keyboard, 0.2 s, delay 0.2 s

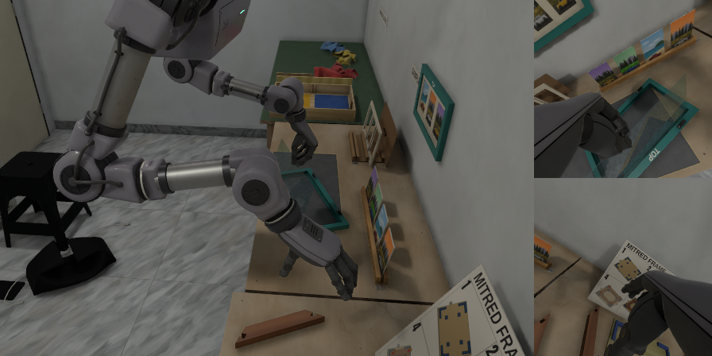R 91 577 593, 0 100 0, 98 0 -21, 96, tips 15 -12 123, 26 105 124, 5 106 125, -16 106 122, -40 102 103. L 93 691 1214, -37 92 -8, -92 -38 -6, 0, tips 15 -42 124, 21 -55 125, 5 -52 125, -11 -49 121, -29 -49 109. Base. Camera 849, 0 53 85, 100 0 0

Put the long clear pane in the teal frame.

L> f3 s2
